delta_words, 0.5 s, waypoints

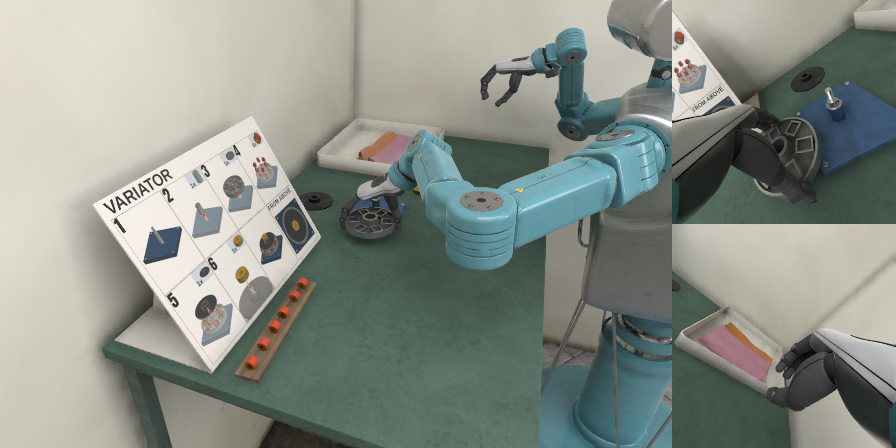R 429 361 1303, -29 94 19, -79 -35 51, 24, tips 15 27 124, 21 66 125, 4 66 125. L 85 530 916, 5 99 13, 97 -1 -26, 96, tips 17 5 125, 22 -119 118, 2 -116 126. Base. Camera 565, 0 50 86, 100 0 0

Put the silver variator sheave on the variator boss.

R right 0t500500500m500499500 L left 2 up 14 away 1 tipnear 2 ccw 4 tipleft 3 close 3t500489502i500504502m501510503
